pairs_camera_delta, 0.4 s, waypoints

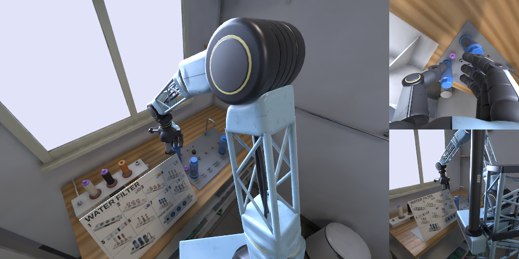R -113 105 823, 13 72 69, 19 -70 69, 32, tips 0 -29 176, 30 27 178, 0 27 178, -30 27 178. Base. Camera 1637, 0 -77 -64

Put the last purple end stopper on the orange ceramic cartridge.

position x=+55 y=+51 z=+41 rotation rx=-0.5 ry=+17.1 rz=+12.2 grip=+1 thumb thumb_x=+0 thumb_y=-1 thumb_z=+0 index index_x=+0 index_y=+0 index_z=+0 middle middle_x=+0 middle_y=+0 middle_z=+0 ring ring_x=+0 ring_y=-1 ring_z=+0 | base forward=+0 left=+0 turn_left=+0.0
